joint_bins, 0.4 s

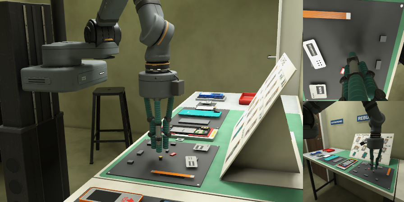R joints -10 50 42 107 -9 35 -4, 496 -211 43, 0 0 -100, -71 -70 0, 21. Torso joints 807. Base. Camera 781 -1026 358, -34 91 -22, 94 34 -3

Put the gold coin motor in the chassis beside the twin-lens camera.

127 130 132 129 129 122 129 42 128 128 128 128
